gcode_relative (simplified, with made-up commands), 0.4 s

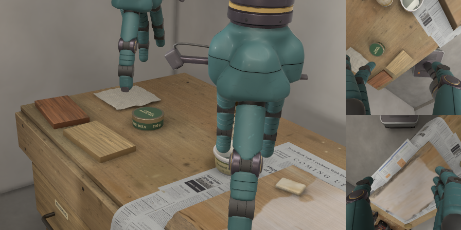R 751 57 234, 0 0 -100, 0 100 0, 202, tips 0 -119 232, 37 116 235, 0 116 235, -37 116 235. L 473 519 242, 0 0 -100, 5 -100 0, 194, tips 0 113 232, 37 -164 206, 0 -109 235, -37 -164 206. Camera 740 -569 598, -14 90 -40, 99 17 3

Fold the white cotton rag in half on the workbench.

T1 G91 G1 X0.0 Y-0.2 Z0.0
T2 G91 G1 X-28.3 Y82.1 Z-16.3 A0.0 B-0.1 C9.0 S164.7
T2 M100 (thumb) 0.0 -7.4 0.4
T2 M100 (middle) 0.0 14.0 0.4
